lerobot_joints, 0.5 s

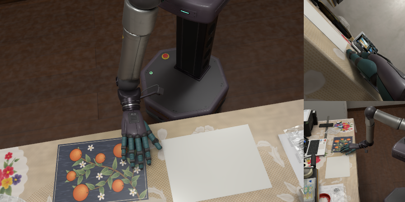R joints -20 72 -14 99 -32 -70 8, 593 208 728, 47 33 -82, 51 66 56, 18, tips 69 88 87, 30 118 117, 5 123 124, -20 120 117, -44 101 101. Torso joints 651. Camera 742 447 1530, -35 -35 -87, -60 80 -8
{"j1.pos": -20.4, "j2.pos": 72.3, "j3.pos": -14.1, "j4.pos": 99.2, "j5.pos": -32.4, "j6.pos": -70.4, "j7.pos": 8.1, "grip.pos": 19, "thumb_x.pos": 69.0, "thumb_y.pos": 87.9, "thumb_z.pos": 86.7, "index_x.pos": 30.3, "index_y.pos": 118.4, "index_z.pos": 116.8, "middle_x.pos": 4.9, "middle_y.pos": 123.3, "middle_z.pos": 124.2, "ring_x.pos": -19.8, "ring_y.pos": 120.4, "ring_z.pos": 116.7, "little_x.pos": -43.8, "little_y.pos": 101.4, "little_z.pos": 101.0, "t1.pos": 650.7}

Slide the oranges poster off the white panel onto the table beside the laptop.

{"j1.pos": -20.8, "j2.pos": 59.4, "j3.pos": -14.9, "j4.pos": 111.5, "j5.pos": -33.0, "j6.pos": -71.8, "j7.pos": 10.7, "grip.pos": 49, "thumb_x.pos": 69.0, "thumb_y.pos": 87.8, "thumb_z.pos": 86.8, "index_x.pos": 34.5, "index_y.pos": 147.0, "index_z.pos": 92.9, "middle_x.pos": 5.0, "middle_y.pos": 157.4, "middle_z.pos": 96.9, "ring_x.pos": -22.7, "ring_y.pos": 147.5, "ring_z.pos": 93.7, "little_x.pos": -48.9, "little_y.pos": 124.2, "little_z.pos": 81.4, "t1.pos": 651.1}
